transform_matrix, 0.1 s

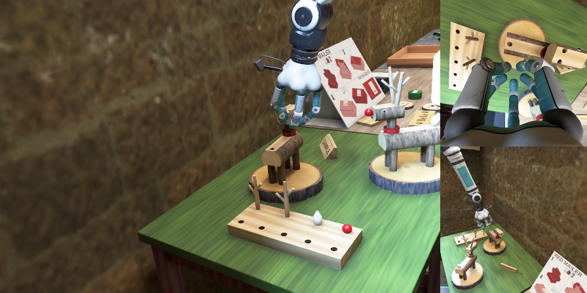R 519 -9 217, 27 -1 -96, -56 -82 -15, 25, tips 0 -20 147, 20 -7 147, 12 17 146, -12 16 146, -20 -7 146. Base. Camera 33 832 544, 61 -70 -36, -78 -61 -13
matrix: 0.784 -0.558 0.272 0.519 -0.578 -0.816 -0.007 -0.009 0.226 -0.152 -0.962 0.217; gripper: 0.025; thumb: 0.000 -0.020 0.147; index: 0.020 -0.007 0.147; middle: 0.012 0.017 0.146; ring: -0.012 0.016 0.146; little: -0.020 -0.007 0.146
base: 0.000 0.000 0.000

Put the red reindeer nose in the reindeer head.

matrix: 0.860 -0.417 0.296 0.507 -0.437 -0.900 0.002 0.009 0.265 -0.131 -0.955 0.208; gripper: 0.026; thumb: 0.000 -0.021 0.147; ring: -0.012 0.017 0.147; little: -0.020 -0.006 0.147
